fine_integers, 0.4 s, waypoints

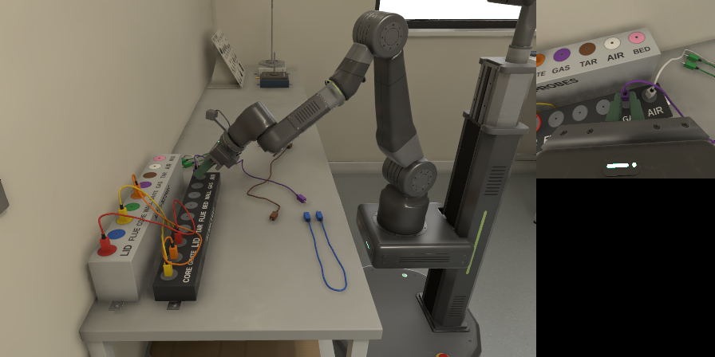R 671 90 84, 70 -13 -70, -18 -98 0, 13. Base. Camera 494 1053 567, -1 -89 -46, -100 1 0
67065,9021,8442,28203,-2569,11882,1280,0,0,0

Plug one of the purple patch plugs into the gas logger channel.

67138,9044,7960,28201,-2565,11877,0,11,-1,1
